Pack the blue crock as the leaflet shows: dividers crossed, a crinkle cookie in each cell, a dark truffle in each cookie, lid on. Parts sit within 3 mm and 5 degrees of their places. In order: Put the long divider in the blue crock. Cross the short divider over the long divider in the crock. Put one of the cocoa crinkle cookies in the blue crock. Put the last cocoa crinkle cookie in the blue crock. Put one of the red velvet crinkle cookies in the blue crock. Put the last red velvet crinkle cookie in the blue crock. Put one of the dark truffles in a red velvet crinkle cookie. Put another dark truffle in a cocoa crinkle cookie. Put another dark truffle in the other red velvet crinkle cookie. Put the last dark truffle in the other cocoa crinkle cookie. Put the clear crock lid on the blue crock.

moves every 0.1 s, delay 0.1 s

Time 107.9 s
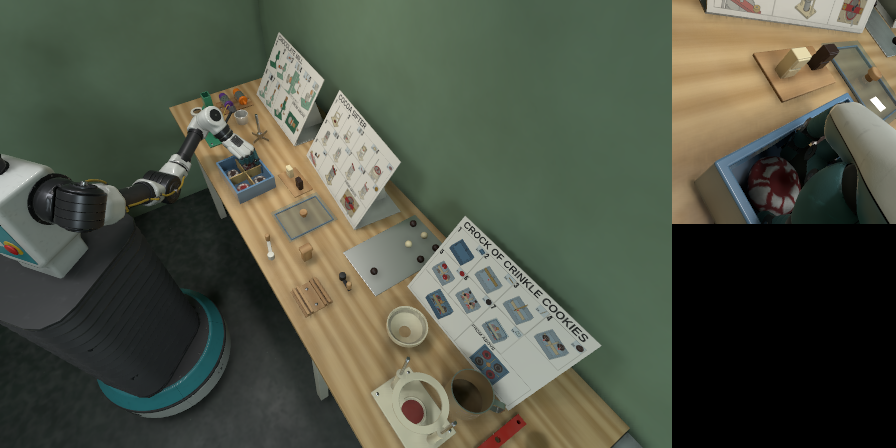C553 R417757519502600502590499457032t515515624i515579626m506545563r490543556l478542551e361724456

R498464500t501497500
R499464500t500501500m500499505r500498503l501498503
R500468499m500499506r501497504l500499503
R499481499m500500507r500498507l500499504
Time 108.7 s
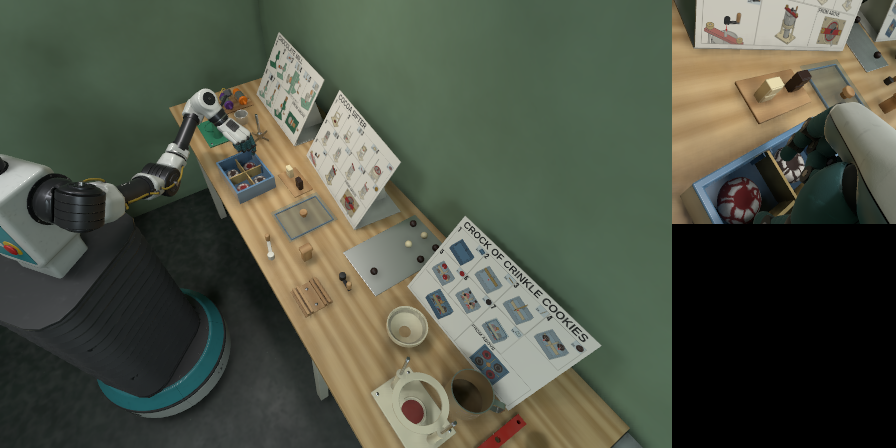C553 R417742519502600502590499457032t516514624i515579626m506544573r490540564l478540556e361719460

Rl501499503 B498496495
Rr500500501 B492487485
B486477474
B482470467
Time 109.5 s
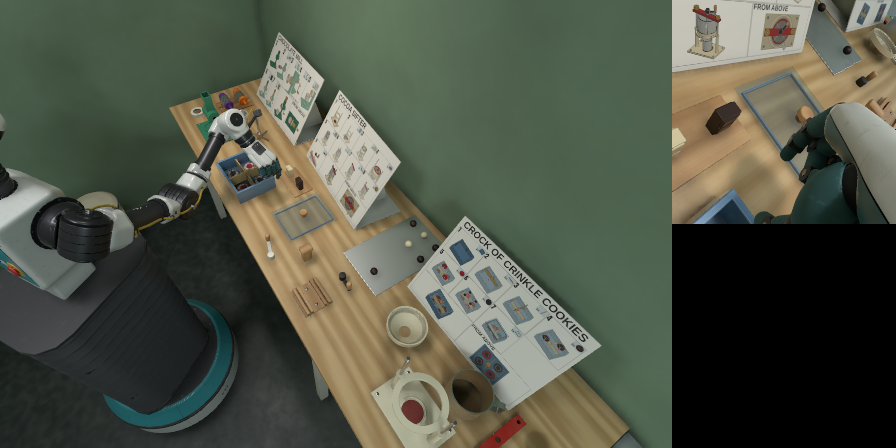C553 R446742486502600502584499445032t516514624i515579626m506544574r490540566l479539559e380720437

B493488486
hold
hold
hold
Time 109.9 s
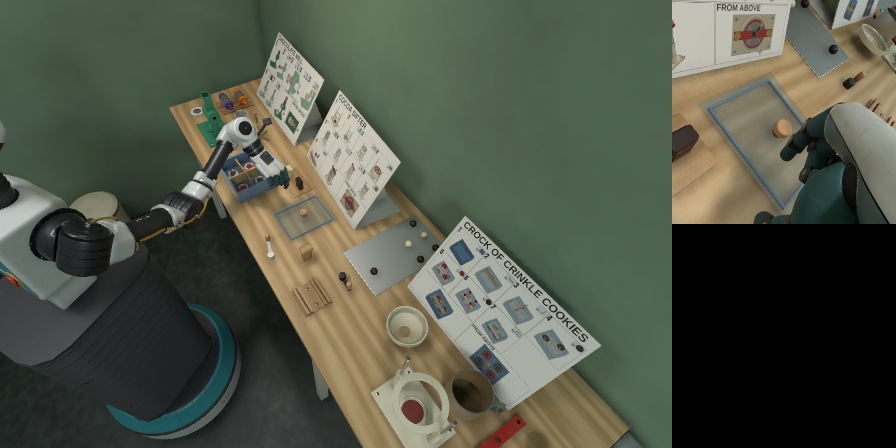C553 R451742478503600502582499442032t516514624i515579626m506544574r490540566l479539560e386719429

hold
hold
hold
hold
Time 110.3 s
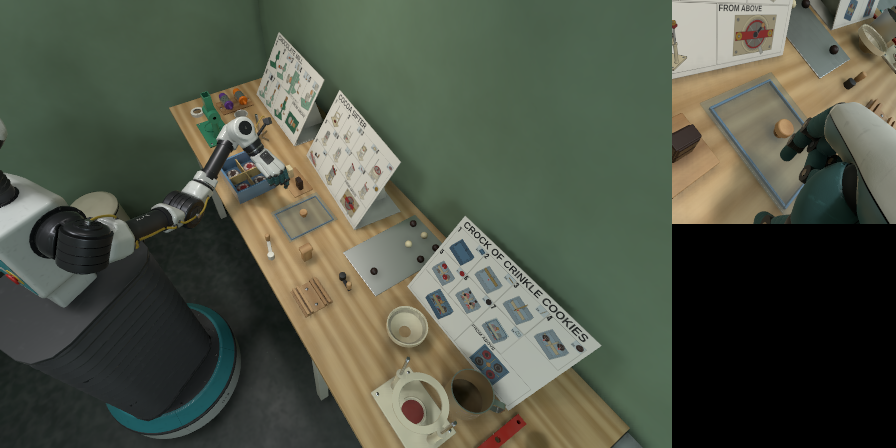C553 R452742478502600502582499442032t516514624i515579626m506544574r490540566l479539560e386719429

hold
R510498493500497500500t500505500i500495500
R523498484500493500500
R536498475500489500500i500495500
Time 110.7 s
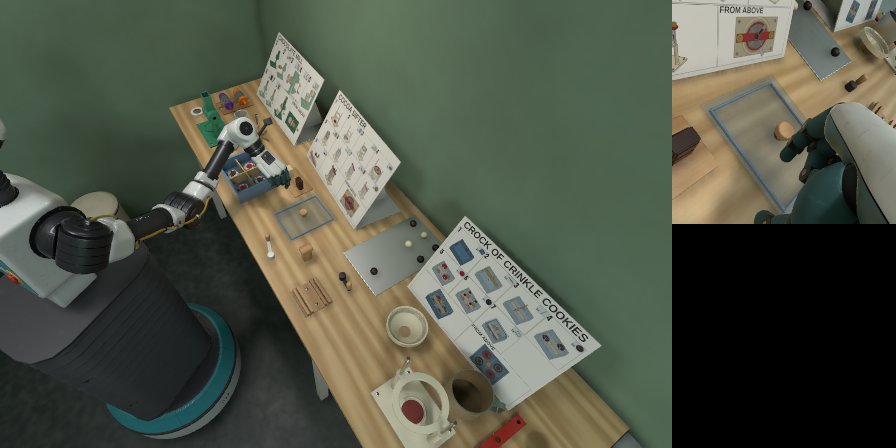C553 R454742476502600502583499444029t516517624i515577626m506544574r490540566l479539560e387720428

R541498471500487500500t500504500i500495500
R544498466499485500500t499500500i500498500
R545498463499485499500t499505499i500494499m500500499r500500499l500500499
R545498460500484499500t500502500i500499500m500499500r500500501l500501500
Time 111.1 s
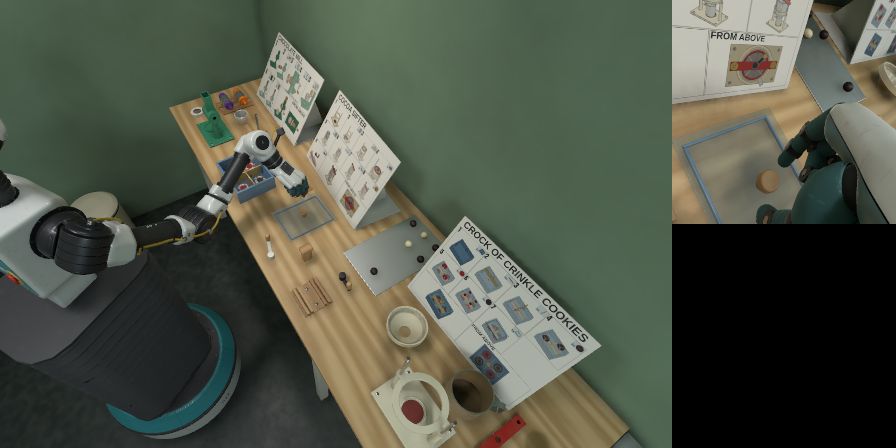C553 R471742464501600501592499461023t515520624i515572626m506544574r490540566l479539559e397725419

R545498459500485500500t500504499i500495499m500500499r500500499
R545497458500485500500t500500501i500501500m500500501r500500501l500500501
R545497459500485500500
R545498461500485499500t500499500
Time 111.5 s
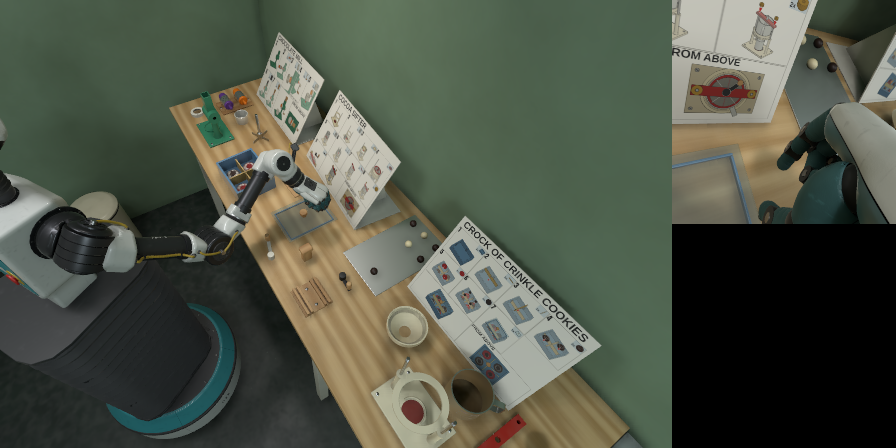C553 R489742448501600502598499480018t515523624i515569625m506543574r490540566l479539560e410729403

R546498461500486499500
R546498462500486500500
R546497461500486500500
R545498459500486500500
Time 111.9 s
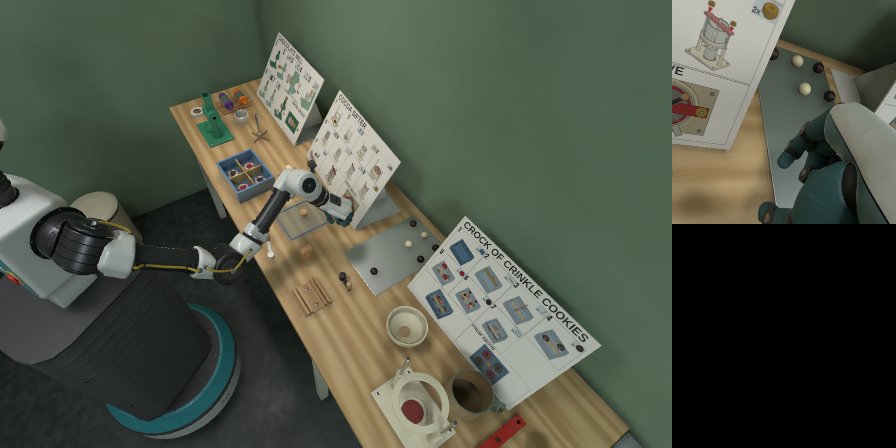C553 R510742431500600501600500503019t515522624i516571625m506543575r490540567l478539560e426723381

R542499457500487499500
R538502454500488499500
R533505453500488500500
R526510457500489500500
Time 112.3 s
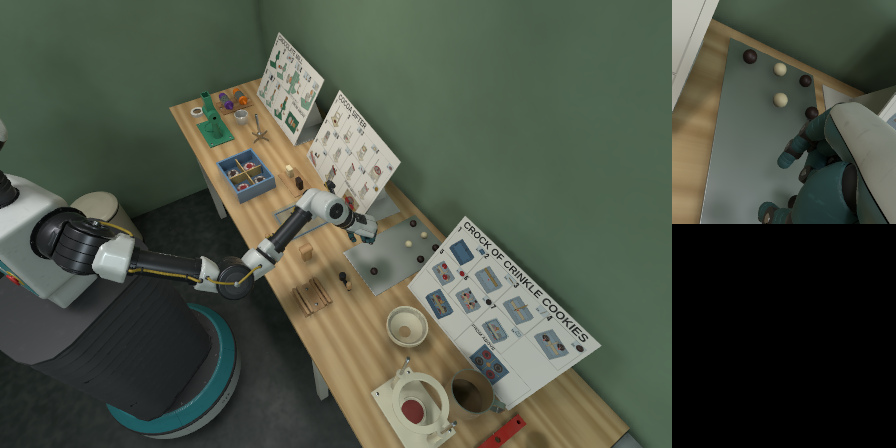C553 R525744413500600501598500520020t515522624i516571625m506543575r490540567l478539560e434715366

R520513463500491500500
R513517473500493499500
R508517482499494499500
R503511491
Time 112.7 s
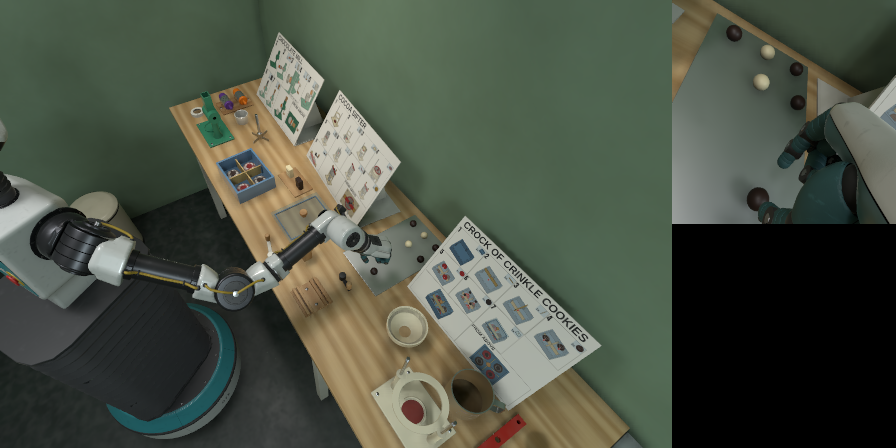C553 R531750402500600501595500530020t515522624i516571625m506543575r490540567l478539560e436712360

hold
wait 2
R498498499
hold
R498503499
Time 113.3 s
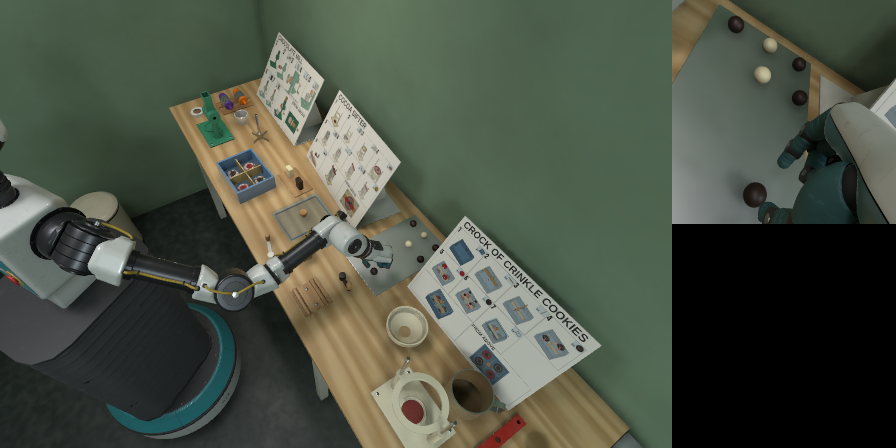C553 R532752401500600500595500532020t515522624i516571625m506543575r490540567l478539560e436712359

R498511499501500498500
R498519499
R498521499501500498500
R498517499
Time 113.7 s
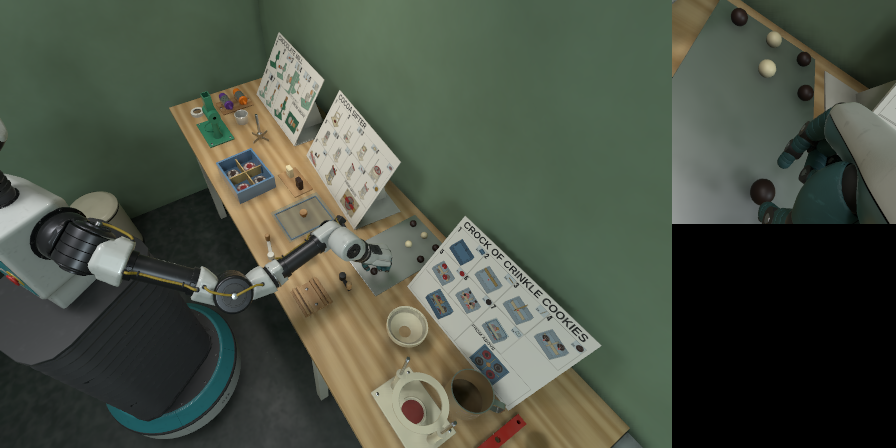C553 R532759401502600501595498532020t515522624i516571625m506543575r490540567l478539560e434715359

R498512499
R498505500
hold
R498498499
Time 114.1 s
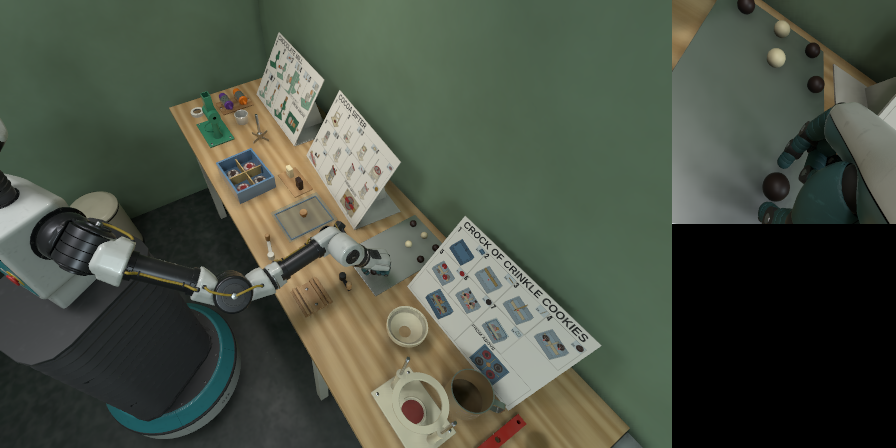C553 R532763401502600501595497532020t515522624i516571625m506543575r490540567l478539560e434716360

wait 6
R498497499
hold
hold
hold
R498497500t500504500i500496500
hold
Rt500504500i500496500
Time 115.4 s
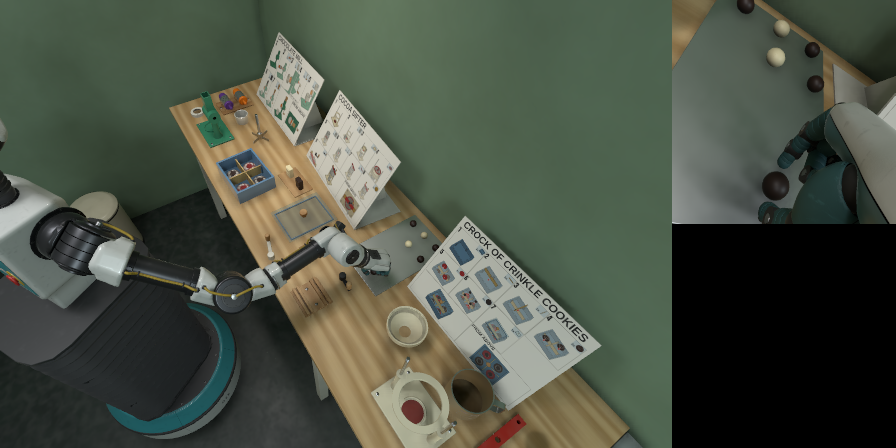C553 R532762401502600501595497532017t515524624i516569625m506543575r490540567l478539560e434716359

Rt500503500i500496500
Rt500503500i500496500
Rt500503500i500496500
Rt500503500i500498500
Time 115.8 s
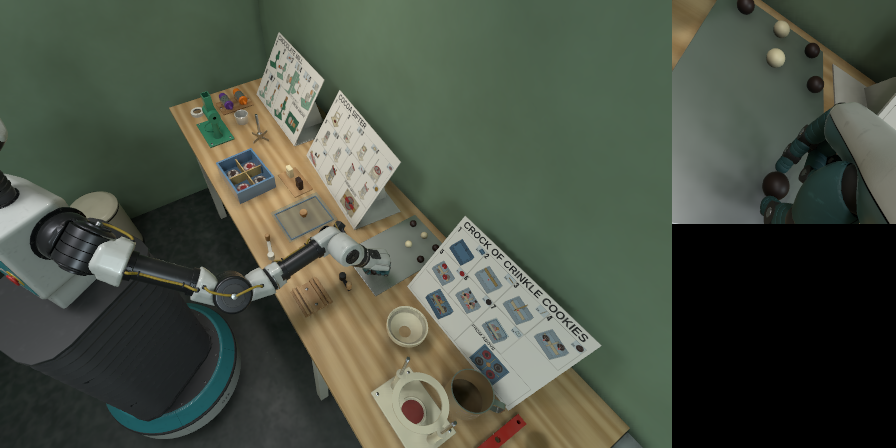C553 R532762401502600501595497532012t515528624i516565625m506543575r490540567l478539560e434716359

Ri500497499m500500499r500500499l500500499
Rt500504499i500495498m500500497r500500497l501500497
hold
R498493499t500506499i500494499m500500497r500500497l501500497
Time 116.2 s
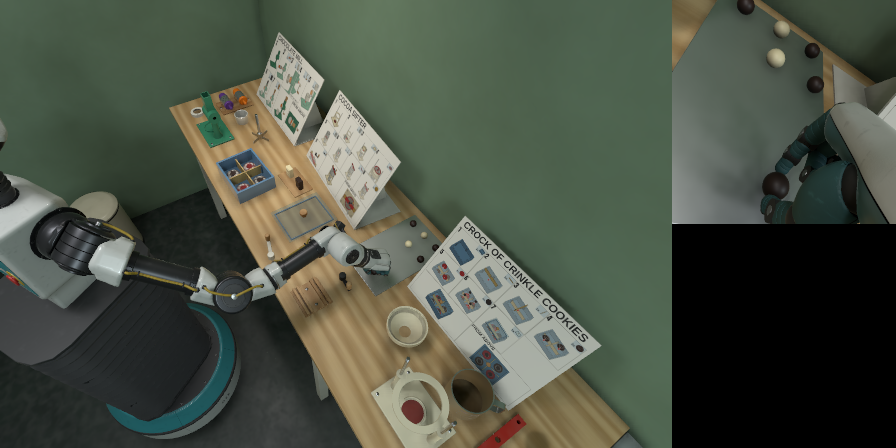C553 R532762401502600501595497532010t515528624i515563625m506543573r490540565l479539558e434716359

R498485499i501495499m500500497r500500497l500500498
R496474502500498500500m500500497r500500497l500500498
R492465508500494500500i501494499m500500497l500501498
R483463519500490500500
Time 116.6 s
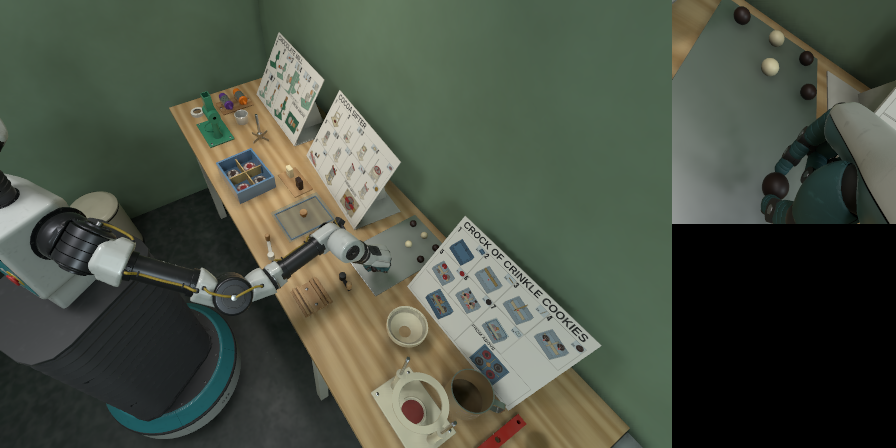C553 R532756401502600501594497534010t515529624i516563625m506544569r490540561l479539555e434715358

R473467530499488500500m500500498r500501499l500501499
R464474539499486500500
R460480543500485500500
R457486542500484501500r500501499
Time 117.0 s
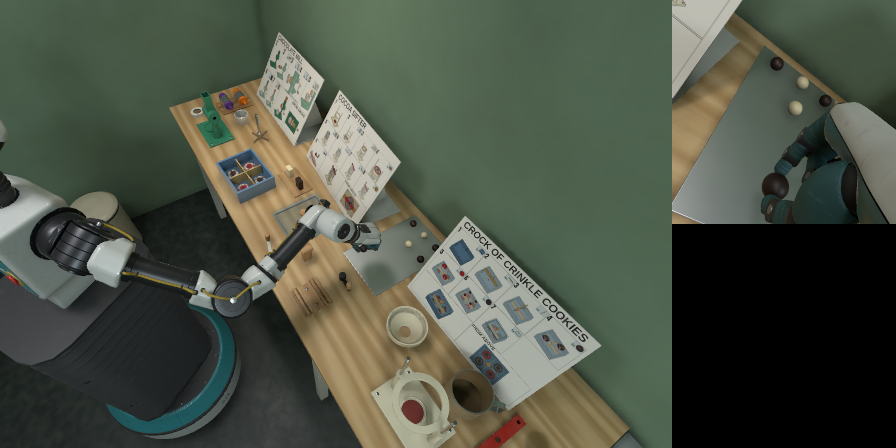C553 R521745414503600500587497549009t515529625i516563626m507544567r490541560l479540554e435714355

R454491542500484501500
R452495539500485501500
R450497537500485501500
R449498534500485500500
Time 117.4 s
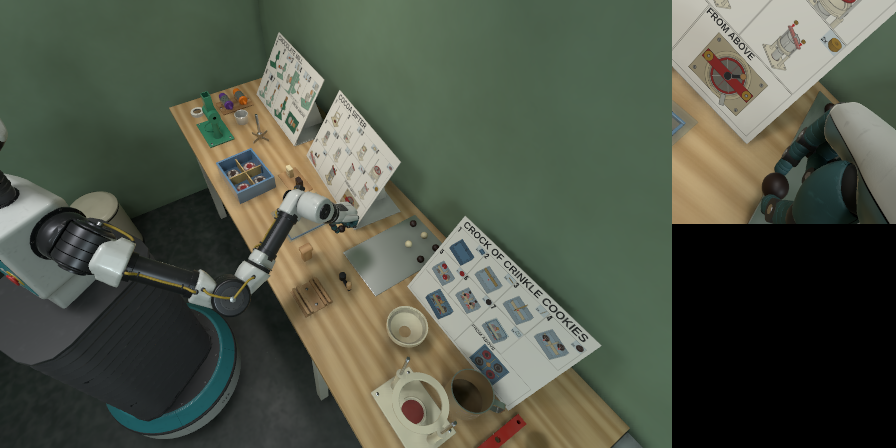C553 R502742432502600500573498568009t515529625i516563626m507544567r490541559l479541554e431720359

R447498533500484500500
R447498532500484501500
R447498532500485501500
R447498532500485501500
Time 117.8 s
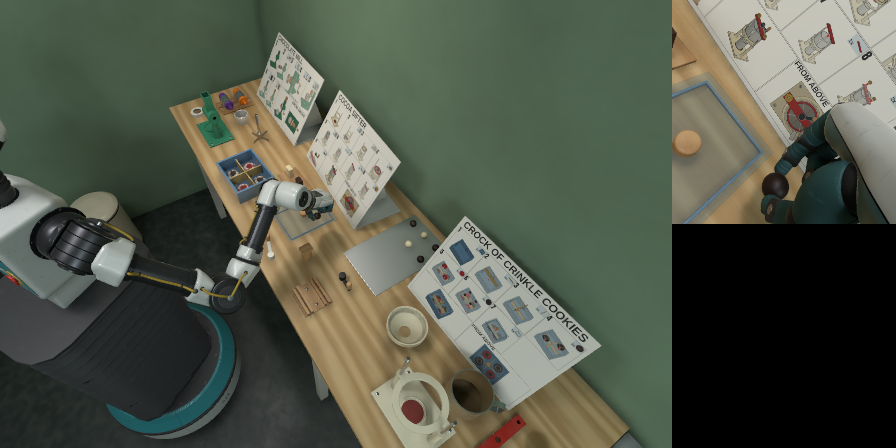C553 R484742444502600501559498581009t515529625i516563626m507544567r490541559l479540554e427726364

R447498532500485501500
R447497533500485500500
R447498534500485500500
R449498535500485500500
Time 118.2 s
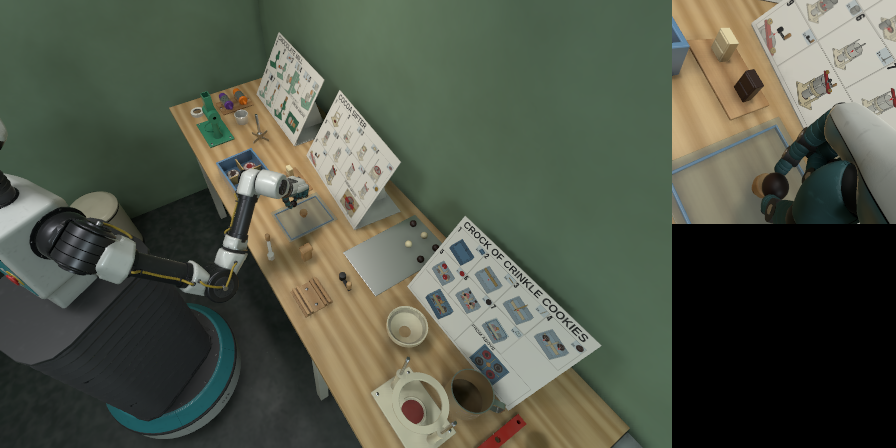C553 R463742457501600501542499591009t515529625i516563626m507544567r490541559l479540554e417735376

R449499535500484501500
R449498535500484501500
R449498535499485501500
R449498534499485500500
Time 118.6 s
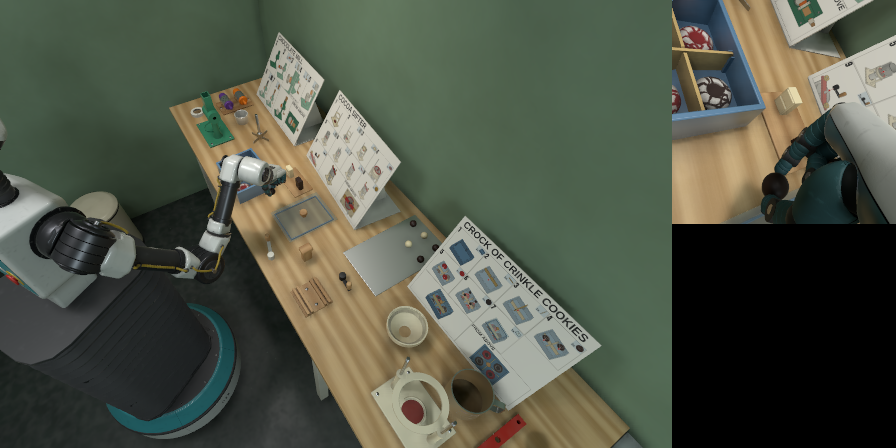C553 R444742471500600501522499598009t515529625i516563626m507544567r490541559l479540554e403739393

R449498533500485500500
R452498530500486500500
R458498527500488501500
R464498521500490500500
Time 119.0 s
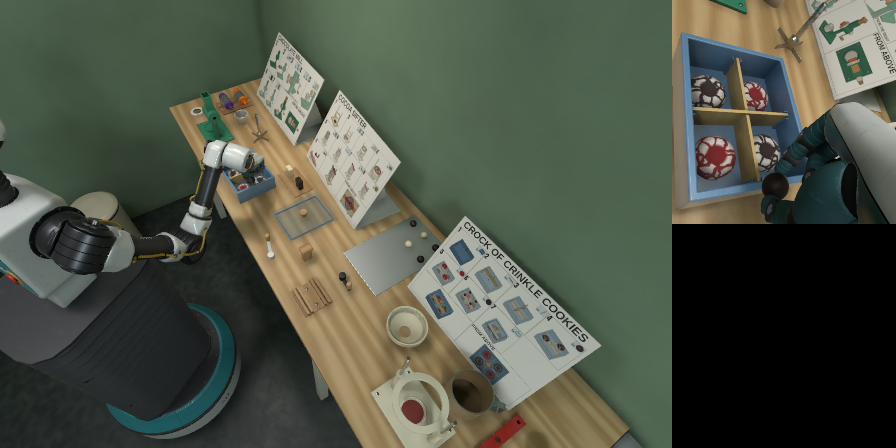C553 R425742484500600500502500600009t515529625i516563626m507544567r490541559l479541554e387738409

R470498517500492500500
R479498511500494500500
R490498506
R497498501
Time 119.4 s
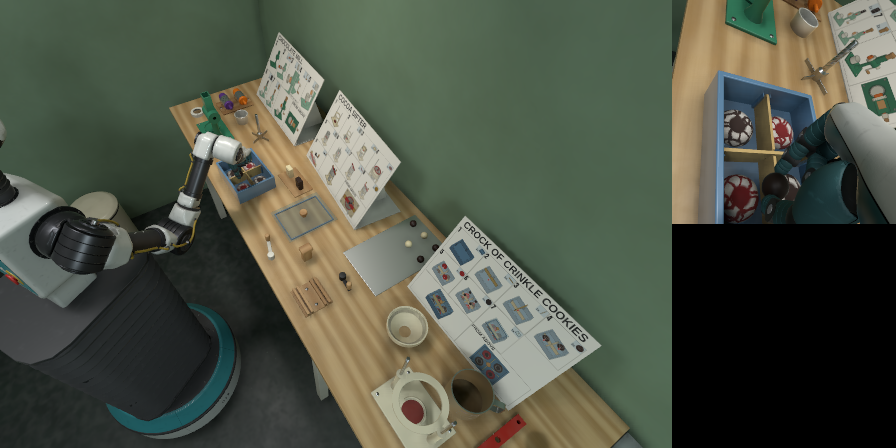C553 R415742490500600500492500600009t515529625i516563626m507544567r490541559l479541554e377736416

hold
hold
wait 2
R499500500
hold
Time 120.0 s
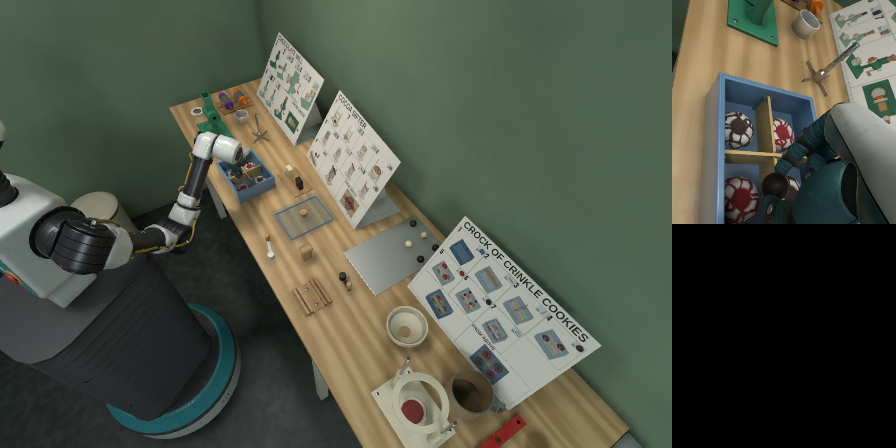C553 R415742491500600500492500600009t515529625i516563626m507544567r490541559l479541554e377736416

hold
R499498500
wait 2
R499505500
R499513501
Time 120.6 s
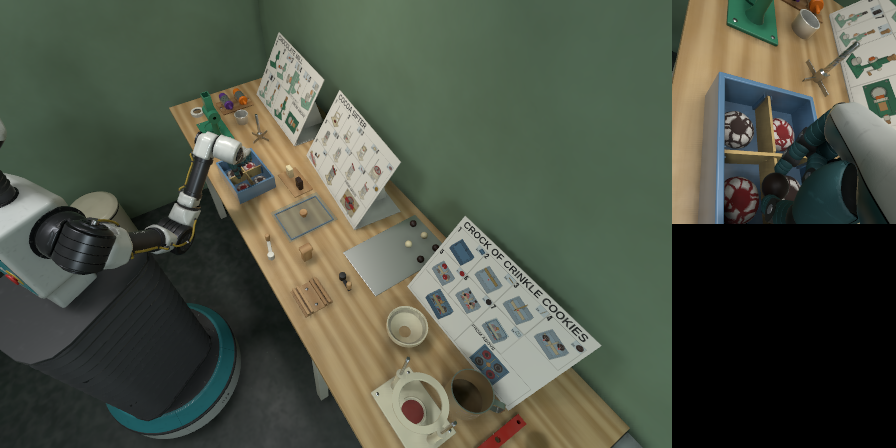C553 R415742491500600500492500600009t515529625i516563626m507544567r490541559l479541554e377736416

R498522500499500500500t501506498i500495498
R498525500
R498524499
R499521499
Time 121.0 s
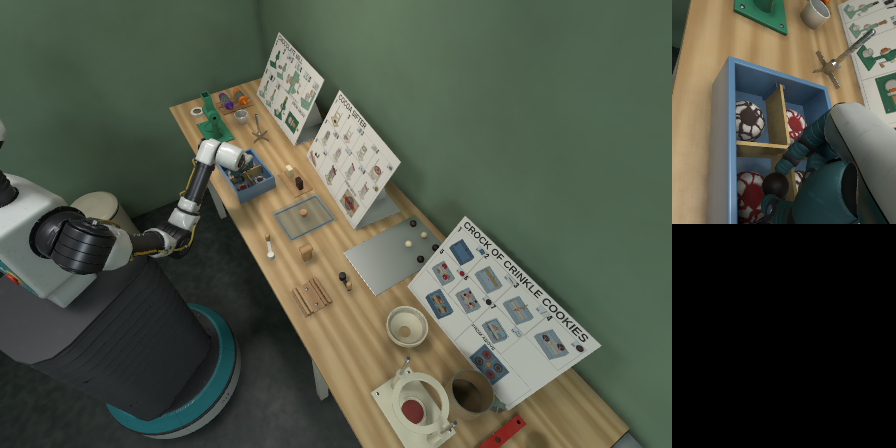C553 R415751491499600499492501600009t515529624i515563625m507544567r490541559l479541554e376738414

R499516500
R499512500
R499507500
R499504499
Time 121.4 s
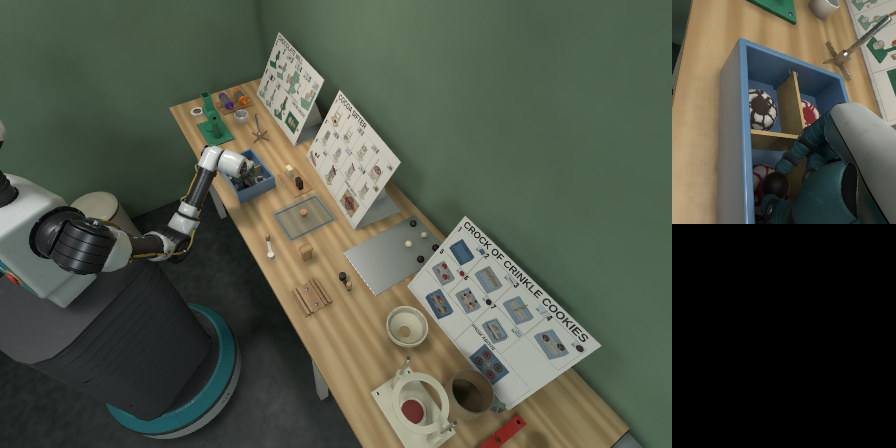C553 R415758491499600499492501600009t515529624i515563625m507544567r490541559l479541554e375740411

hold
hold
R499498500
hold
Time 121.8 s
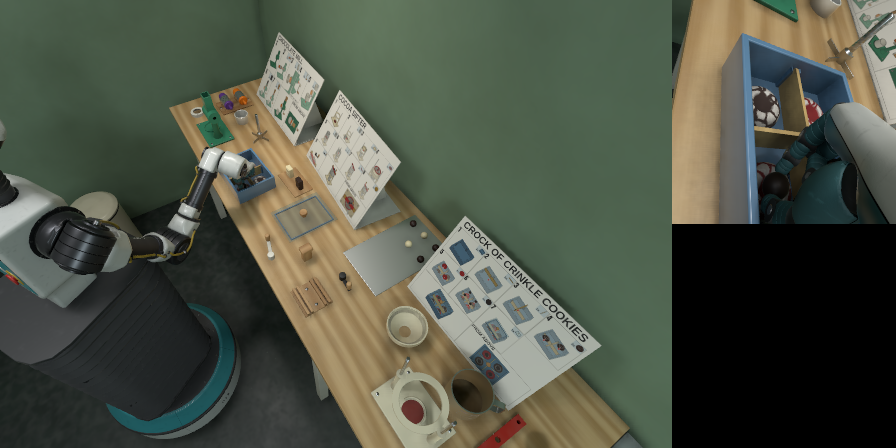C553 R415759491500600499492501600009t515529624i515563625m507544567r490541559l479541554e375740410

hold
Rt500503500i500497500
Rt500501500i500501500
Rt500498500i500502500
Rt500496500i500504500
Ri500503500
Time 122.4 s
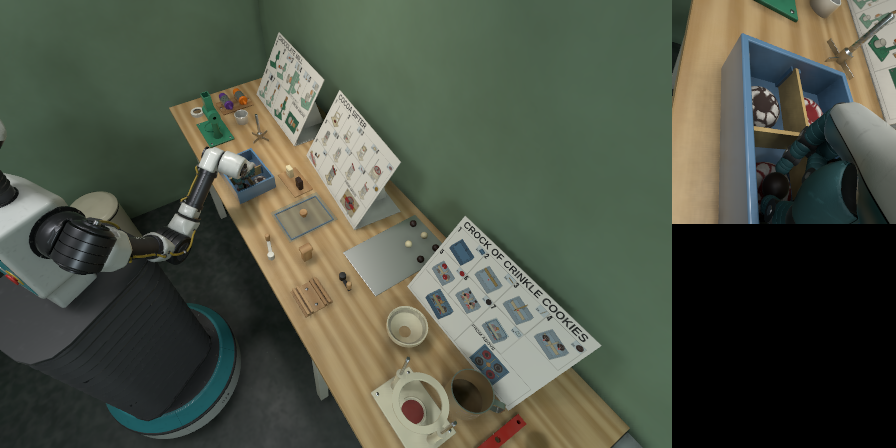C553 R415759491500600499492501600012t515527624i515565625m507544567r490541559l479541554e375740410

Rt500498500i500503500m500500502r500500501l500500501
Rm500499503r500499503l500500502
Rm500499504r500498503
R499497499i500501500m500499503r500498503l500500502
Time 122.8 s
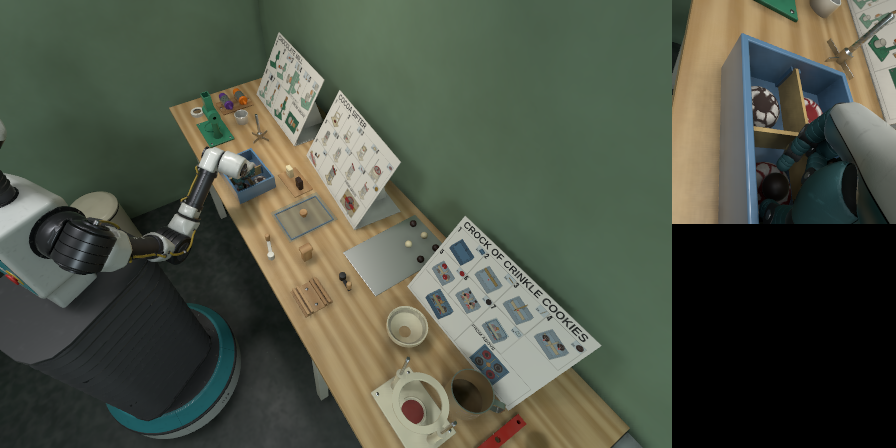C553 R415759491500600499492501600016t515525624i515568625m507543569r490541561l478540555e375740410

R499495500t500499500m500500502r500500502
R499490500m500500502r500500502l500500502
R499484500
R498477499m500501502r500500502
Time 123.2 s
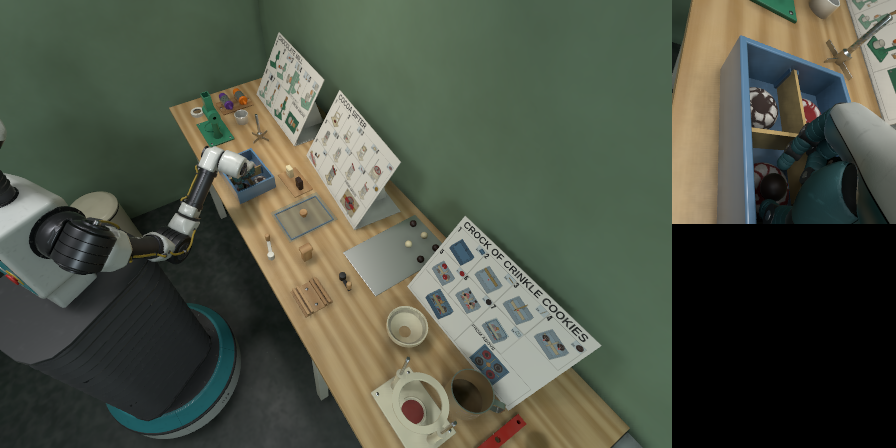C553 R415757491500600499492501600017t515524624i515569625m507542572r490540564l478540557e375740411

R498473499l501499502
R499470500
R499469500
R499476500
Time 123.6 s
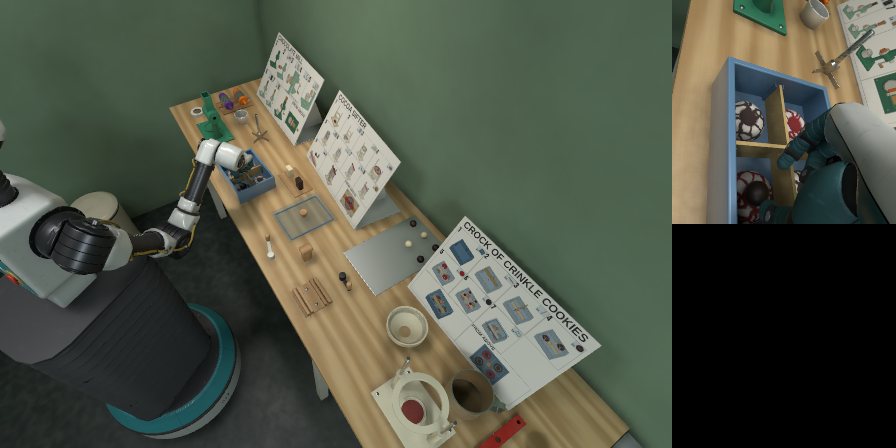C553 R415748491500600500492500600017t515524624i515570625m507543573r491540566l479540559e376737414

R498486500
R498495499
hold
hold
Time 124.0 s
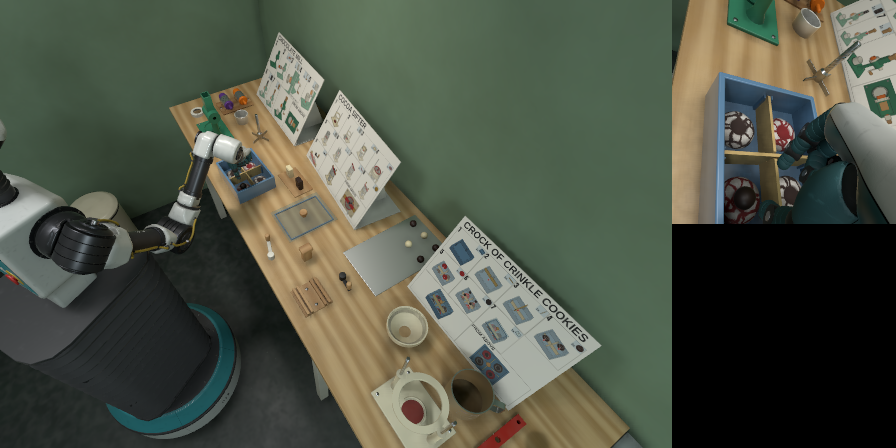C553 R415742491500600499492501600017t515524624i515570625m507543574r491540566l479539560e377735417

hold
B500495500
B499487500
R501499499 B498477500
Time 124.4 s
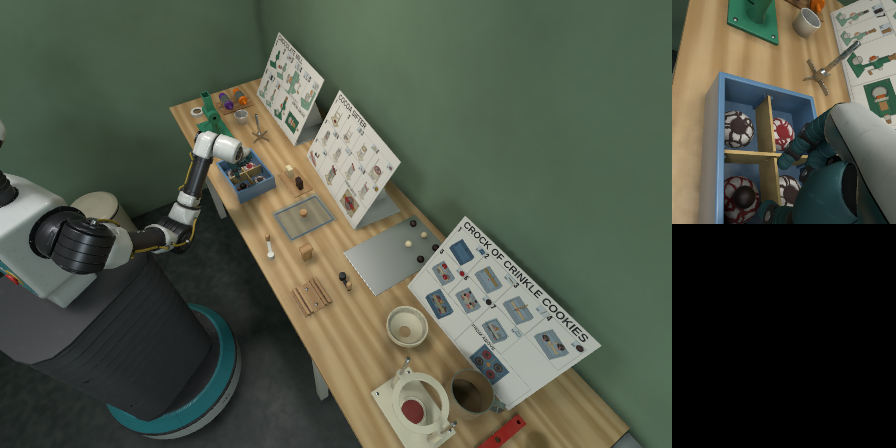C553 R415742491500600499492501600017t515524624i515570625m507543574r491540566l479539560e377735416

B497468500
B497461500
B497454500
B496450500
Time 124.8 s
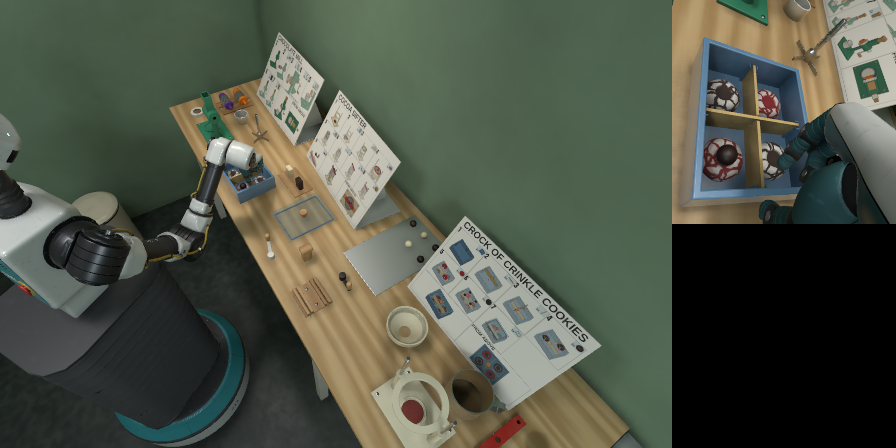C553 R428742482500600499492501600017t515524624i515570625m507543574r491540566l479539560e388735409

B496447500
B496446500
B496446500
B496449500
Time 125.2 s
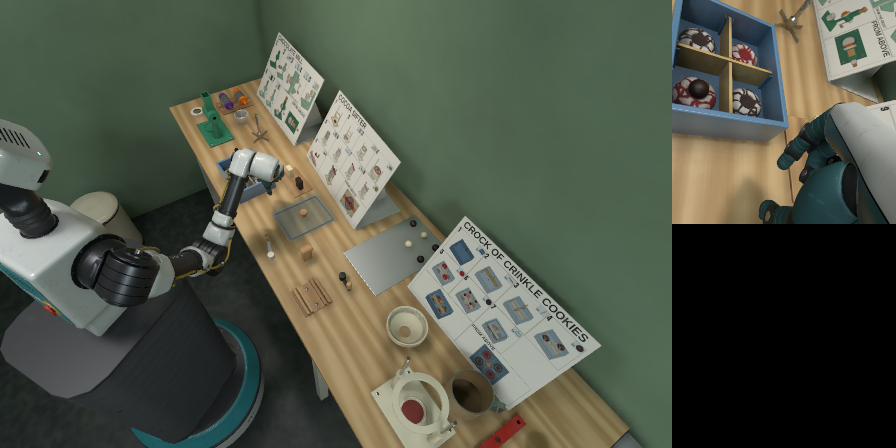C553 R447742470500600499492501600017t515524624i515570625m507543574r491540566l479539560e407735397

B497454500
B497460500
B497466500
B498474500
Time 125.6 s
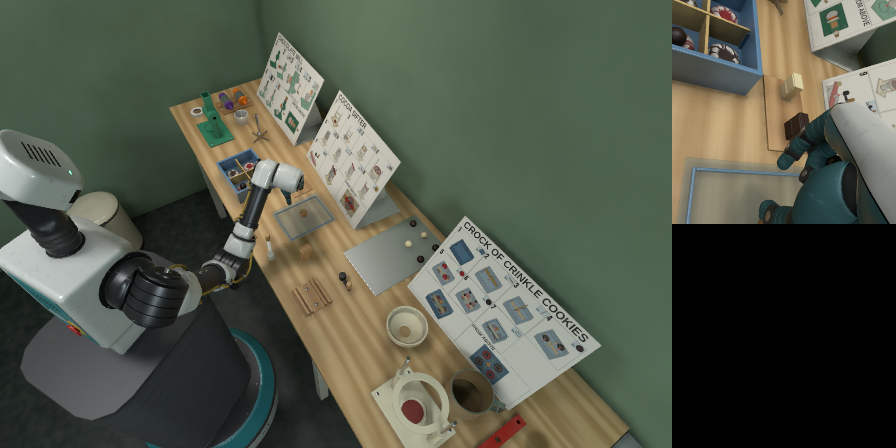C553 R463742460499600499492501600017t515524624i515570625m507543574r491540566l479539560e423735387

B499484500
hold
hold
hold
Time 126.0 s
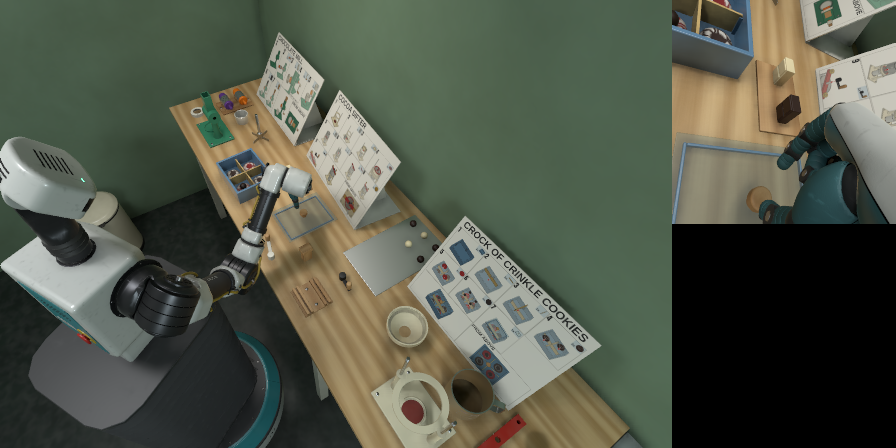C553 R468742457499600499492501600017t515524624i515570625m507543574r491540566l479539560e430735383

hold
hold
hold
hold
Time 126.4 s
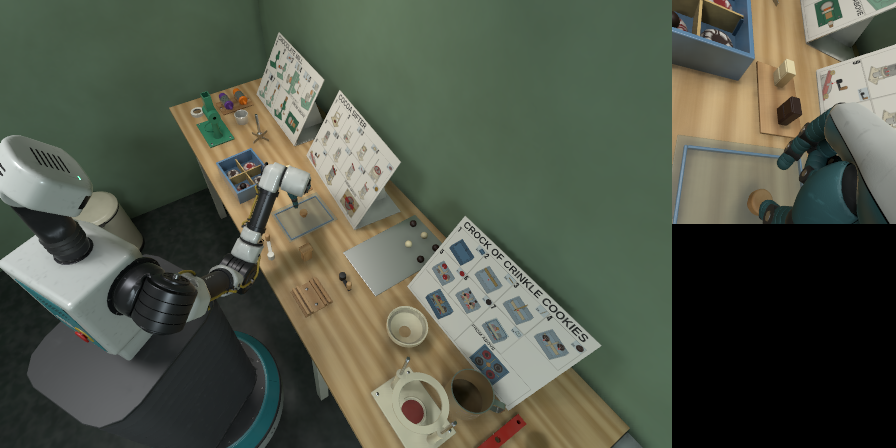C553 R468742457500600499492501600017t515524624i515570625m507543574r491540566l479539560e430735383

hold
hold
R504487499499501499500t500498500i500502500
R511475498499503498500
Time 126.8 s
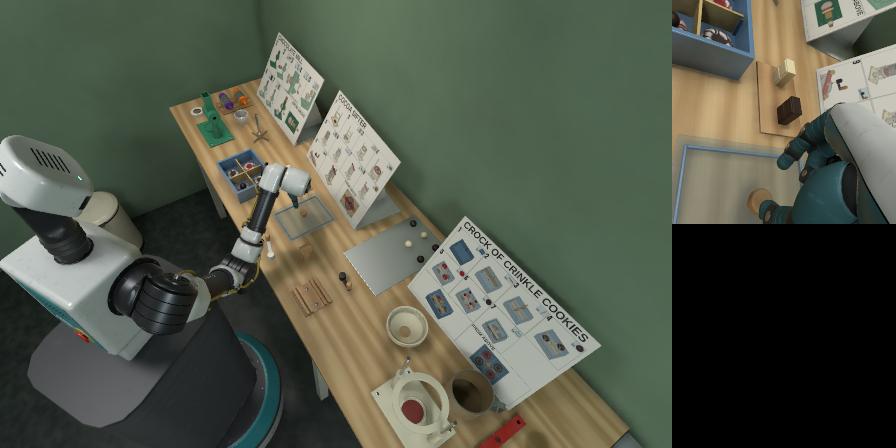C553 R468742457500600499492501600017t515524624i515570625m507543574r491540566l479539560e430735383

R524468495498505497500
R535470493498506497500m500500501
R546474490498507497500
R552479487498508497500
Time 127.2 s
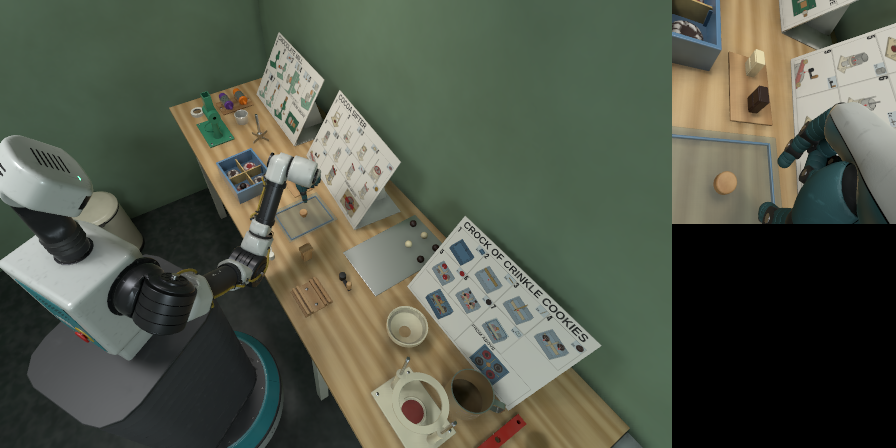C553 R479731455503600497498503600020t515522624i515571625m507543574r491540566l479539560e438731385

R554486484498510497500
R553492481499511497500
R553497478499513497500
R553500476499514496500
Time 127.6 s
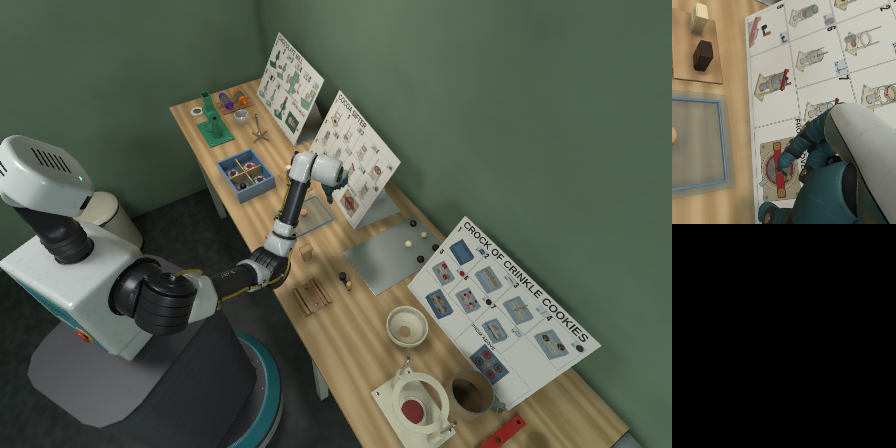C553 R501727448506600494512506599020t515522624i515572625m507543574r491540566l479539560e454725382

R552503475499515496500
R551505475500515495500
R551507474500515495500
R551508474500516495500
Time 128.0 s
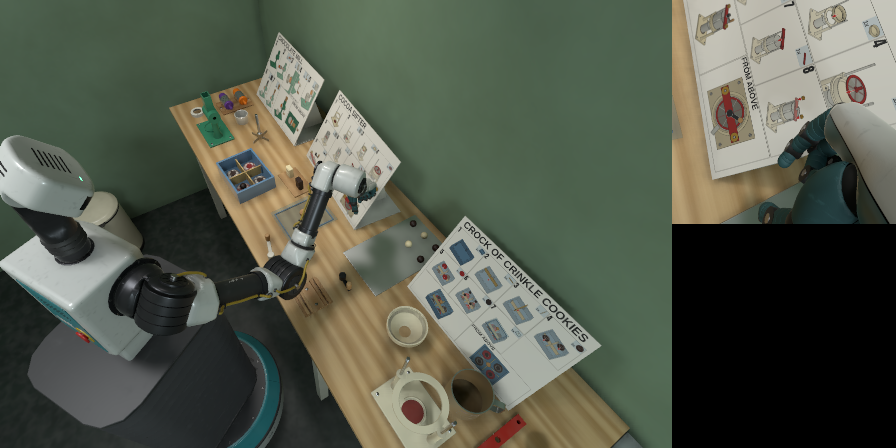C553 R524729437510599491535505594020t515522624i515572625m507543574r491540566l479539560e468723371

R551510474500515496500
R550511475500514496500
R549513475500513495500
R548515475499511495500
